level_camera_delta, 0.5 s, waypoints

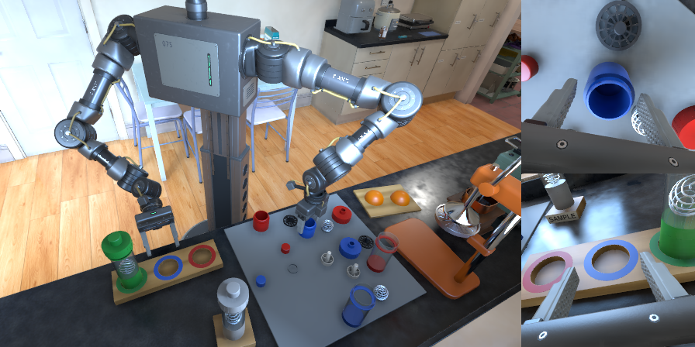R -259 779 551, 41 35 -84, -90 0 -44, 74. L 201 779 665, 0 100 1, 72 -1 69, 72. Base. Camera 835, 3 65 76, 100 -5 0

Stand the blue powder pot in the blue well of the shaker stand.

R500500500 L501508500500500500480
